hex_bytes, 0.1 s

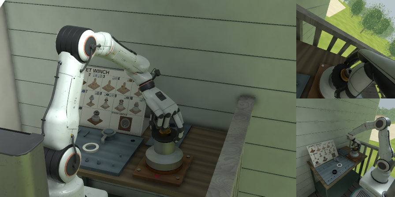R 75 784 1381, 0 100 1, 77 1 -64, 102, tips 22 4 177, 34 127 178, 9 127 178, -14 60 79, -31 60 72. Base. Camera 952, 0 42 91, 100 -1 0

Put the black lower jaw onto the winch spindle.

7FD7FF8248008008005AD800800800800800800800800800800800800800800800800800800
